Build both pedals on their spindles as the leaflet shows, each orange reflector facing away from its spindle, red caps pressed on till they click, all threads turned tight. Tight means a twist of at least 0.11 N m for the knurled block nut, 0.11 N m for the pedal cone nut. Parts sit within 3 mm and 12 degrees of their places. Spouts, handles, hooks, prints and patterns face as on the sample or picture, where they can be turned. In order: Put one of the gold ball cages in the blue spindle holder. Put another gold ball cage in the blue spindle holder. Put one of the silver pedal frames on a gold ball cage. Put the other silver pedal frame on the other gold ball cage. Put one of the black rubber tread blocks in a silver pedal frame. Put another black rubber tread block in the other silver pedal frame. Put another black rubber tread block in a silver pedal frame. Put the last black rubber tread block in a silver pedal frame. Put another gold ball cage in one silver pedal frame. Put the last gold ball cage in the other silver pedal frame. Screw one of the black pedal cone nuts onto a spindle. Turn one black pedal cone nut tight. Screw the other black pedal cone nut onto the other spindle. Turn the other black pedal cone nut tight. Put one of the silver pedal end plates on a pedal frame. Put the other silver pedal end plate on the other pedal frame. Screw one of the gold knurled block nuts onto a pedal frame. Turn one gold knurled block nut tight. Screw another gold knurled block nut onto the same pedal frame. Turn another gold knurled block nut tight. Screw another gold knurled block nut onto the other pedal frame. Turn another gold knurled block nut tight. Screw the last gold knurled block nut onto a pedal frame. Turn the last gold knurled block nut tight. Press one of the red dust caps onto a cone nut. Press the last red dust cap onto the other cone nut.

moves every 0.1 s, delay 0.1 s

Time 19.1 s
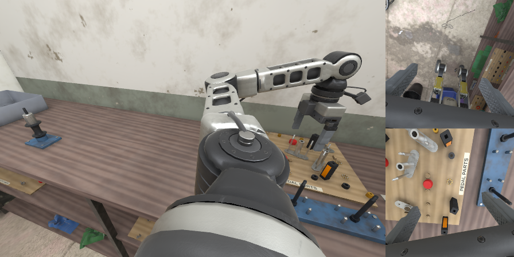C531 R591572351500600500496500400110e521534356 L393528230500600500528500596110e427486168 E426532

hold
R500514500500501500481
R499529500500501500460
R499539500500501500460
R499543500500501500461
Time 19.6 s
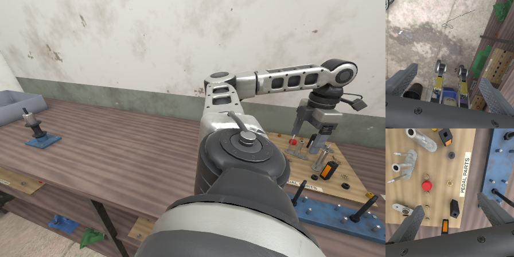C531 R591579351500600500495500400080e520534356 L393528230500600500528500596110e427486168 E426532

R500544500
R500541500500501499491
R499533500
R499522500
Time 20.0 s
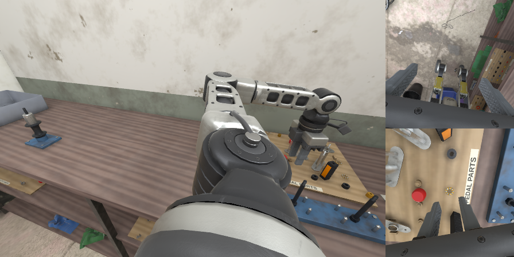C531 R591598351500600500494500400032e520534356 L393528230500600500528500596110e427486168 E426532

R500511500
hold
hold
hold
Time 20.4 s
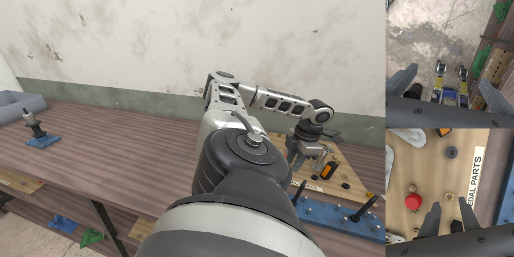C531 R591604351500600500493500400032e520534356 L393528230500600500528500596110e427486168 E426532

hold
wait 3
R501511500
R501522501
R500522501
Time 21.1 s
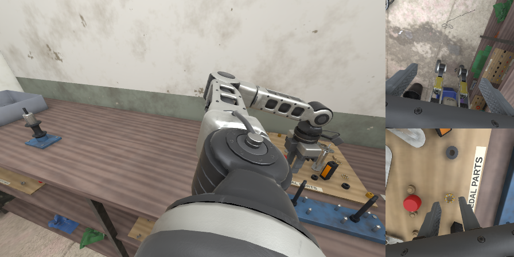C531 R591609352500600500493500400032e522534356 L393528230500600500528500596110e428486168 E426532

R500515500
R500507499
hold
R499503500500500501480
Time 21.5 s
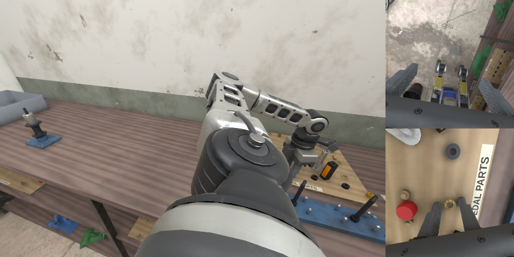C531 R591610347501600500494500400032e523533350 L394527224500600500527500596110e429484162 E426532

hold
R500503501500500500500
hold
hold
R500503501500500500490
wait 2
R499488499
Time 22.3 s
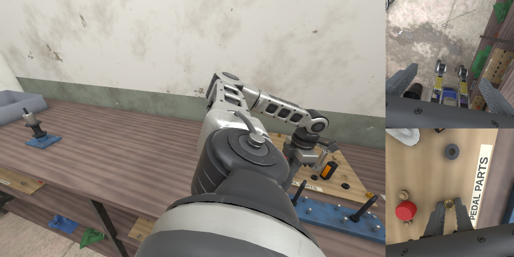C531 R591610346500600500494500400019e523533350 L394527224500600500527500596110e429484162 E426532

R498472496
R494462487500501500500
R489461477
R487464470500501500500
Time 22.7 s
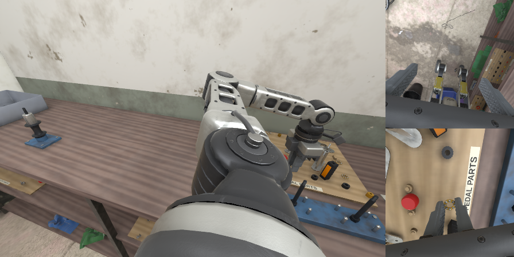C531 R589600347500600500492500400019e517533356 L393528230500600500528500596110e427486168 E426532

R485467467
R485469465500501501500
R485470465
R485472465499501501500
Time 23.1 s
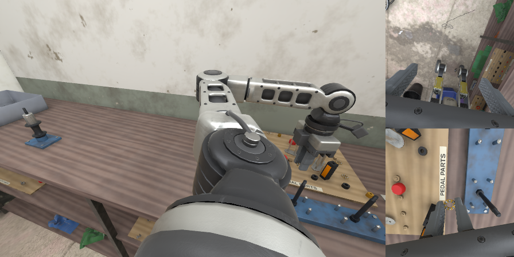C531 R583587335501600500491501400019e514533356 L393528230500600500528500596110e427486168 E426532

R485476467499502500500
R488488474
R492499482
R497502490
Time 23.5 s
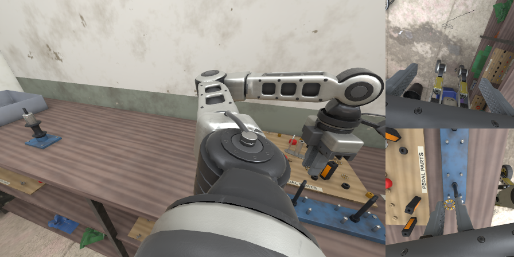C531 R576577320500600500489500401019e515533356 L393528230500600500528500596110e427486168 E426532

R499501497
hold
hold
R500509501
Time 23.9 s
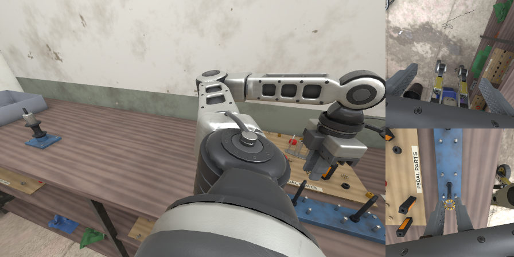C531 R576577318500600500489500401019e515533356 L393528230500600500528500596110e427486168 E426532

R500517501
R499516501
R499511500
R500509500
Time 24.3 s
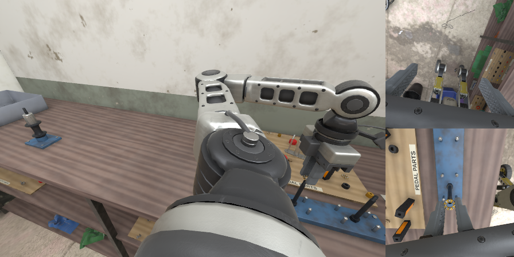C531 R575583319500600500489500401019e514533356 L393528230500600500528500596110e427486168 E426532

R500507500
R500504500
hold
hold
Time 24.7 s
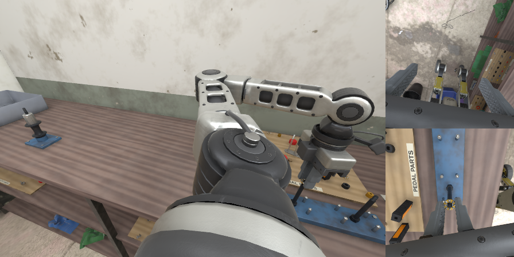C531 R575586319500600500489500401019e514532356 L393528230500600500528500596110e427486168 E426532

R500512500
R500524500
R500529501
R500529500
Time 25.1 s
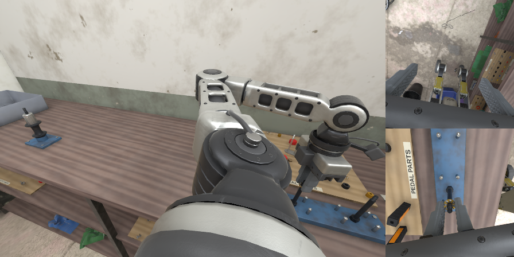C531 R575593319500600500489500401019e514532356 L393528230500600500528500596110e427486168 E426532

R500525500
R500520500
R500515500
R500510500
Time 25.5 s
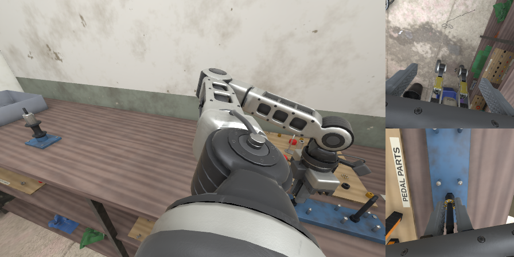C531 R575602319500600500489500401018e515532356 L393528230500600500528500596110e427486168 E426532

hold
R500501500
hold
hold
R500500500501500500511
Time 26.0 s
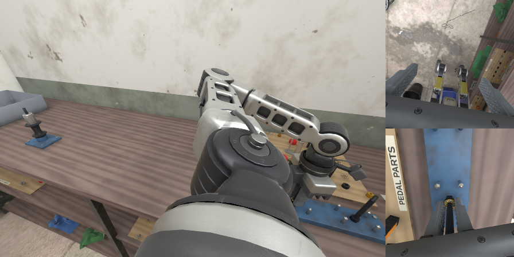C531 R575605319500600500489500401018e516532356 L393528230500600500528500596110e427486168 E426532

hold
hold
hold
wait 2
R500484500
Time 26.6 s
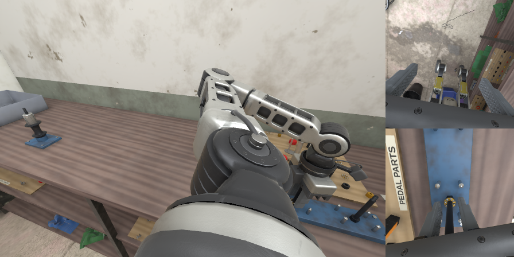C531 R575605319500600501489501401029e516532356 L393528230500600500528500596110e427486168 E426532

R500468500e491504501
R500461500
R499459501
R496460504
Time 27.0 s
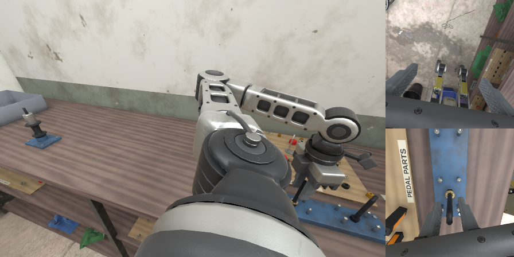C531 R575591319501600501489501401029e513533356 L393528230500600500528500596110e427486168 E426532

R490463509500501501500
R478475521500502501500
R467487531500503500500
R462496536500503500500
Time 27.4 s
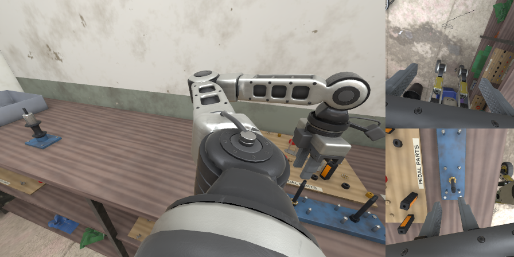C531 R570578324500600501488501401029e507533356 L393528230500600500528500596110e427486168 E426532

R462500536500504500500
R462503536500504501500
R462504536500503501500e454493479
R462503536500503500500
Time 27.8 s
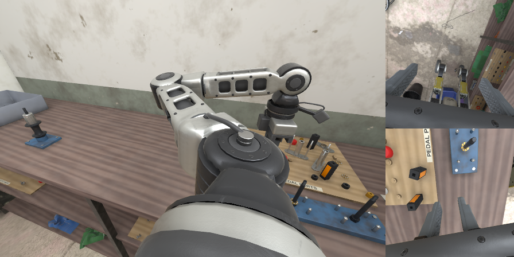C531 R552578342500600500482500402029e478532347 L393528230500600500528500596110e427486168 E426532

R462503536500504500500
R462504536500504500500
R462504536501504501500
R462503536501504501500
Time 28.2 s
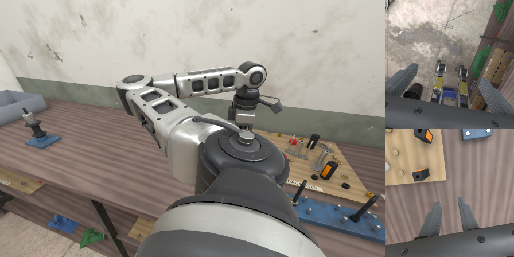C531 R537579356501600500477500403029e467533340 L393528230500600500528500596110e428486168 E426532

R463504535500503500500
R464505535500503500500
R465505533500503500500
R468506530501503501500
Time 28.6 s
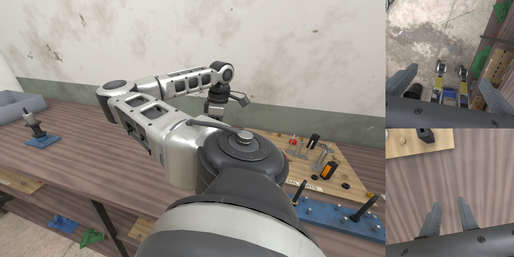C531 R520581372501600499472500404029e460534334 L393528230500600500528500596110e428486168 E426532

R471509528501503501500
R478512521
R485513514500502500500
R493508507
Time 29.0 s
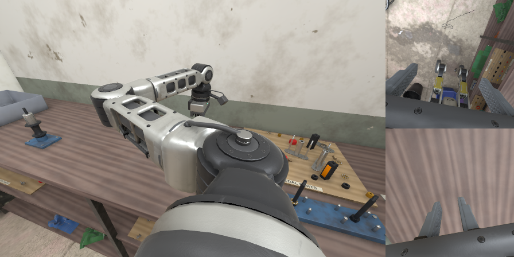C531 R508585384500600500469500405029e458536332 L393528230500600500528500596110e427486168 E426532

hold
R500500500
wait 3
B499500500
B497500500
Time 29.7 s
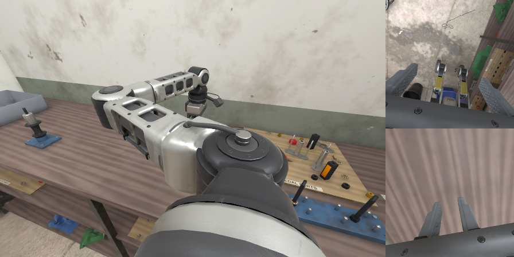C531 R506587386500600500467500405029e458536332 L393528230500600500528500596110e427486168 E426532

B496500499
B496500499
B495500500
B494500500
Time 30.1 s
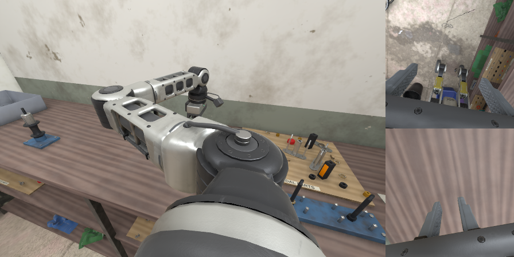C531 R508588390500600500467500406029e459537337 L394529235500600500528500596110e428487173 E426532

B494500500
B493500499
B492500499
B492500499
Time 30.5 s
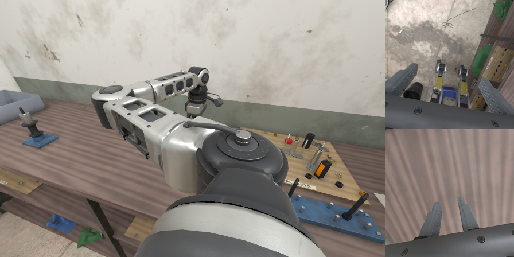C532 R507585381500600500469500405029e459534326 L397526224500600500526500596110e431484162 E426532

B491500500
B491500500
B490500499
B490500499
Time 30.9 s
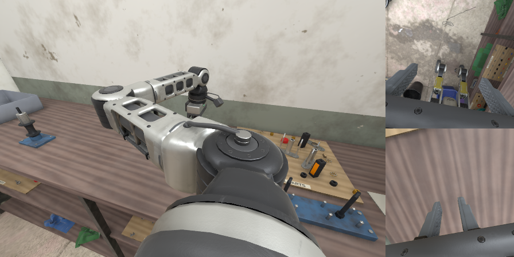C532 R503584383500600500468500405029e455533329 L392525226500600500527500596110e426483165 E426532

B490500499
B490500499
B489500499
B489500499
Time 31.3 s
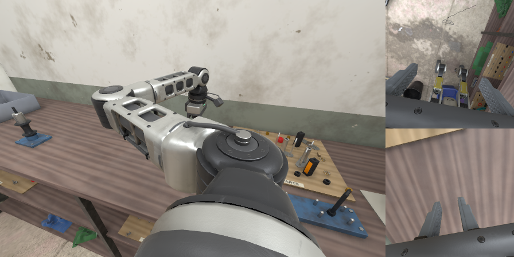C531 R504586386500600500468500405029e456536332 L393527230500600500527500596110e427485168 E426532

B489500499
B490500500
B490500500
B491500499
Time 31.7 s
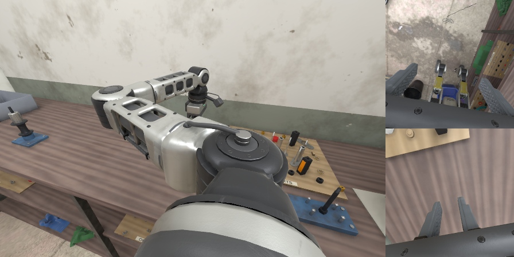C531 R507587388500600500467500406029e458536335 L394528234500600500528500596110e427486171 E426532

B491500499
B491500499
B492500499
B492500500
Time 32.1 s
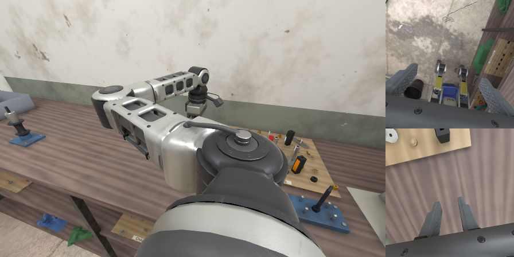C531 R505586385500600500469500405029e457536331 L394527228500600500526500596110e429485167 E426532

B493500500
B494500499
B495500499
B495500500
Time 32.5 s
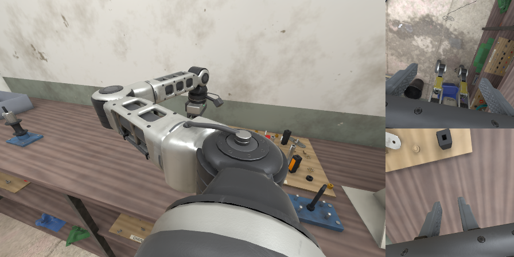C531 R503582388500600500469500405029e455532334 L392523232500600500526500596110e427481170 E426532

B496500500
B497500500
hold
hold
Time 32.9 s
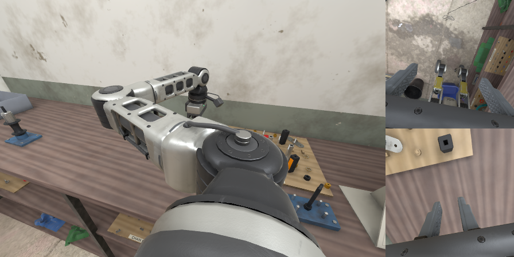C532 R502588387500600500469500405029e455537333 L392529230500600500526500596110e427487169 E426532

hold
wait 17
R515498496
R532496491
R543496488500501500500
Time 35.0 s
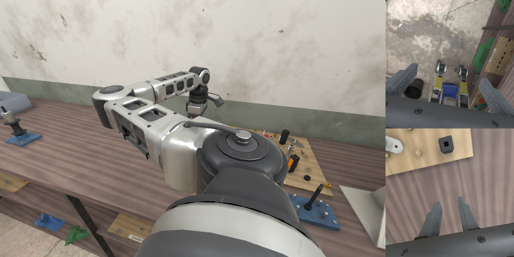C532 R505587387500600500469500405029e456537334 L392529230500600500526500596110e427487169 E426532

R547498487
R548500486
R549501486
R549501486500501500500
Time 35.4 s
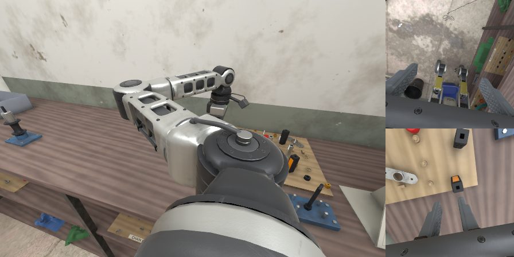C532 R525586381500600500468500405029e465536342 L392529230500600500526500596110e427487169 E426532

R548501486
R548501487e535504519
R549501487
R549501486500501499500
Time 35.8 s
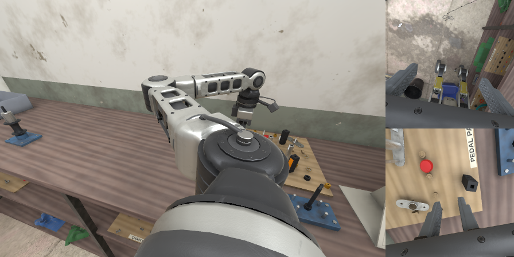C532 R547587375500600500467500406029e479536351 L392529230500600500526500596110e427487169 E426532

R548501486
R548501486500501500500
R549501486
R549501486
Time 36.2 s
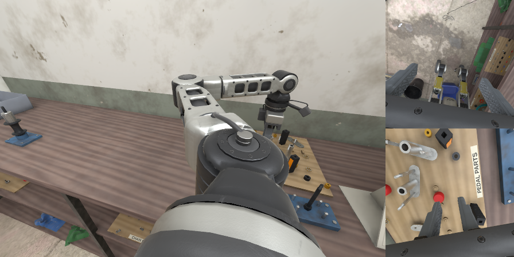C531 R571587371500600500465500406029e500536360 L394529234500600500527500596110e428486172 E426532

R548501487500501499500
R546504487
R544507488
R540511489
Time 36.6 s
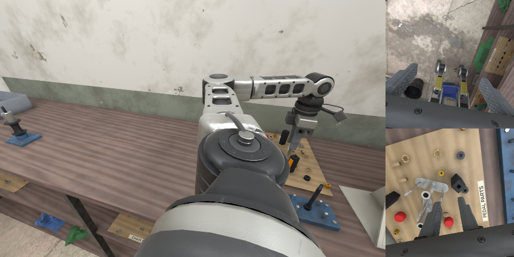C531 R595589364500600499464499407029e526536360 L394529234500600500527500596110e428486172 E426532

R535516490
R528521492
R521525494500501500500
R512525497
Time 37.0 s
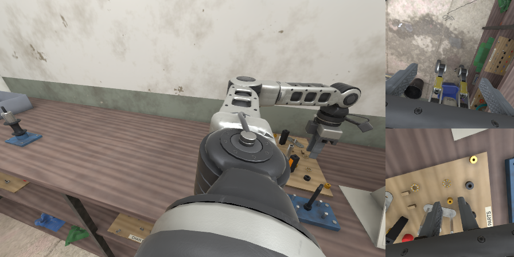C531 R608595360500600499464499407029e536537357 L394529234500600500527500596110e428486172 E426532

R505521499
R501512500
hold
hold
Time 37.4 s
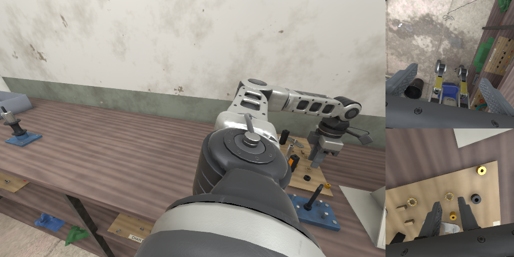C531 R612604360500600499464499407029e541538355 L394529234500600500527500596110e428486172 E426532

hold
R500510500
R500521500
R500520500
